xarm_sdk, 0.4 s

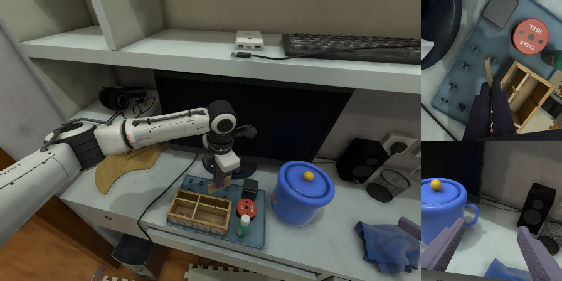R 418 -392 225, 84 34 -42, 38 -93 0, 81. L 474 75 126, 1 0 -100, -76 -65 -1, 4. Base. Head 14 42. Camera 151 20 606, 72 18 -67, 24 -97 0
right.set_servo_cartesian([418.2, -392.0, 225.0, -180.0, -65.2, 22.1])
right.set_gripper_position(537)
left.set_servo_cartesian([474.3, 75.1, 126.4, -179.7, -0.4, -49.3])
left.set_gripper_position(25)
base.move(0.0, 0.0, 0.0)
head.move(14.0, 42.0)

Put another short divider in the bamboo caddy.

left.set_servo_cartesian([416.9, 73.2, 119.2, -180.1, -0.1, -9.3])
left.set_gripper_position(0)
